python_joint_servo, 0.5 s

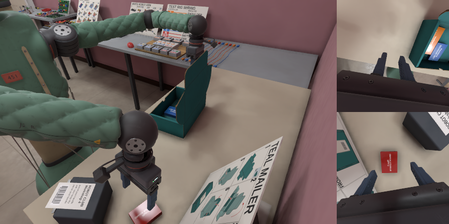R joints 112 8 -125 69 119 -78 135, 922 24 103, -3 -15 -99, -100 -8 4, 83. L joints 62 88 -55 107 98 -92 35, 622 632 124, 5 -14 -99, 26 -95 15, 30. Torso joints 508. Base. Camera 1189 -94 586, -57 53 -62, 71 70 -6
right.servo_j([1.957, 0.137, -2.189, 1.206, 2.077, -1.362, 2.357])
right.gripper.move(0.083)
left.servo_j([1.081, 1.539, -0.954, 1.873, 1.707, -1.597, 0.602])
left.gripper.move(0.030)
torso.move(0.508)
base.move(0.000, 0.000, 0.000)

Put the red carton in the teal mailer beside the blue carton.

right.servo_j([1.920, 0.118, -2.240, 1.179, 2.072, -1.320, 2.558])
left.servo_j([1.081, 1.540, -0.953, 1.874, 1.708, -1.597, 0.602])
base.move(0.000, 0.000, -0.001)
